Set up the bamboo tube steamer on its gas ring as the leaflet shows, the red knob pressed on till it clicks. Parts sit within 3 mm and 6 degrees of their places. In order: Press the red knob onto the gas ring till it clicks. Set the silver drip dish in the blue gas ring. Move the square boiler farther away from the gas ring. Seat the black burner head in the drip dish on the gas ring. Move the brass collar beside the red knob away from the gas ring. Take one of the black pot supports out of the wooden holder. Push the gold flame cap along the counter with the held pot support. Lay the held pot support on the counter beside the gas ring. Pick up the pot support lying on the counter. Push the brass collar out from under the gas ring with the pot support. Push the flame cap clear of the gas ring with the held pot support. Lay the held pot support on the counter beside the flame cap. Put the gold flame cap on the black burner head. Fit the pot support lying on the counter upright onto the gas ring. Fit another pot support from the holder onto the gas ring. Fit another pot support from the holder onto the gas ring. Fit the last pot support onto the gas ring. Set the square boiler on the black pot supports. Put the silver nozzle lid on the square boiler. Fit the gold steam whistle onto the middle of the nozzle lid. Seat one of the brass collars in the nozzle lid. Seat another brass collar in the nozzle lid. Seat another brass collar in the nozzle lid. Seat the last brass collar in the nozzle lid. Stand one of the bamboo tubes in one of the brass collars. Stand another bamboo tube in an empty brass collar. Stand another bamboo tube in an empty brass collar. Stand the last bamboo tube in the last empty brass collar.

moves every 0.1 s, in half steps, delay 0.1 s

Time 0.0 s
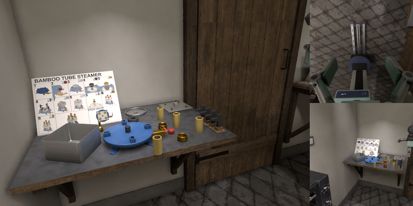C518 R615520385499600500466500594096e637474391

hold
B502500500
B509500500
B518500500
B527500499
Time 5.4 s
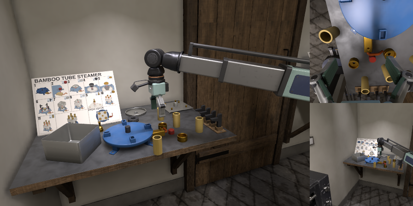C518 R499575450500600499469501595096e523523444

R500524513
hold
hold
hold
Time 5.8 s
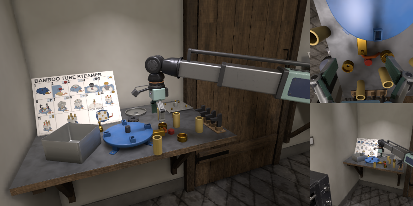C518 R499579453500600500469500595096e523525445

R499500498
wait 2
R514498510
R529498522500500500460
R554512539500500500460
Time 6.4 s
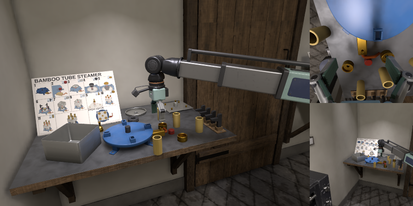C518 R500579453500600500469500595096e523525445

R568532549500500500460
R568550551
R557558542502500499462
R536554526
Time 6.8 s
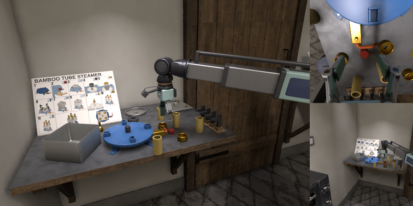C518 R511584462500600500469500595056e535532452

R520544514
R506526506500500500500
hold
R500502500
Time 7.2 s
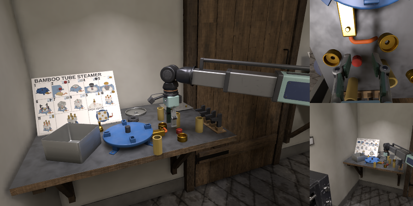C518 R515592464500600500469500595044e537536454

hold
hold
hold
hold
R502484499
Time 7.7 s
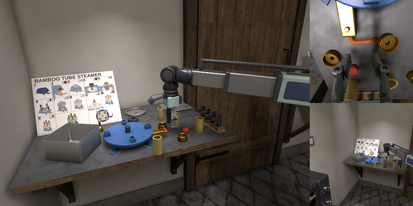C518 R515592464500600500469500595044e537536454

R506466498500500500508
R523446498
R543440496
R568462494
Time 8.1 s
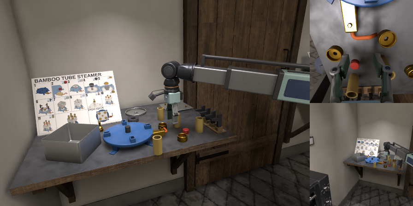C518 R518584464500600500469500595052e541530453

R582496493
R570532495
R547550496
R522550497
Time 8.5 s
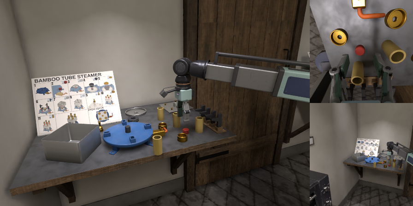C518 R529585463500600500469500595052e551530452

R508540499
R502522499
hold
R500504500
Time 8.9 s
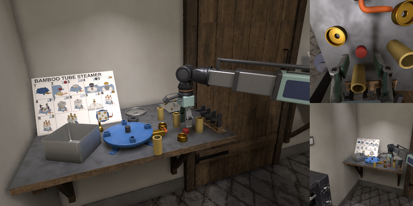C518 R531591463500600500469500595052e553537451

hold
hold
R503512501
R503524501
R503534501
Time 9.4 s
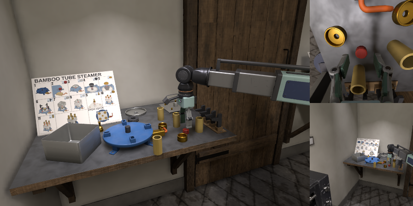C518 R531593463500600500469500595052e554538452

R500536500
R500532500
R500524500
R500514500
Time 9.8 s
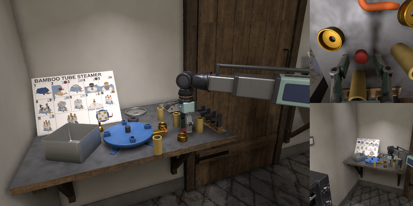C518 R531599463500600500469500595052e554543452

hold
hold
R500500500500500500460
R500500500500500500460
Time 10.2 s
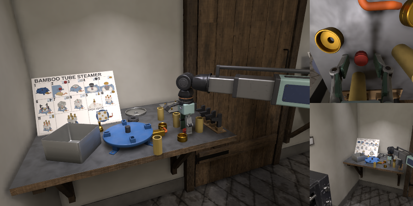C518 R531600463500600500469500595052e554544452

R500500500500500500460
R500500500500500500460
R500500500500500500490
R500500500500500500490
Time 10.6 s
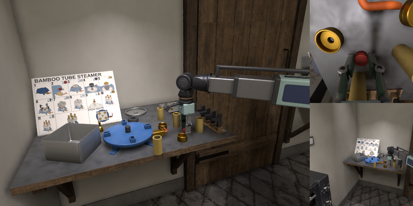C518 R531600463500600500469500595029e554544452

R500500500500500500490
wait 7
R497478499
R490458497
R463438490
R431432479
R399440471
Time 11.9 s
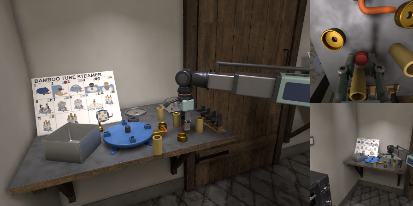C518 R528593462500600500469500595029e549536450

R385450468
R387466467
R401478471
R429496478
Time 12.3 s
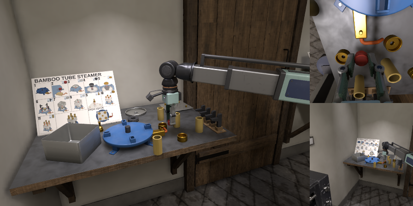C518 R511585457500600500469500595029e534531448

R457510487
R481514494
hold
hold
